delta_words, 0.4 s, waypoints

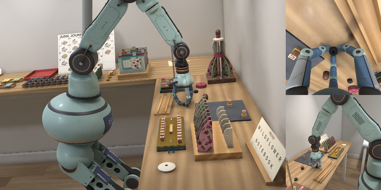R 134 588 1599, 0 100 0, -22 0 98, 28, tips 0 -21 147, 19 11 147, -19 11 147. Base. Camera 604, -4 31 95, 99 11 0

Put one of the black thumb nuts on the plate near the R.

R right 0 close 22t500507499i493496499m507496498 B500500500
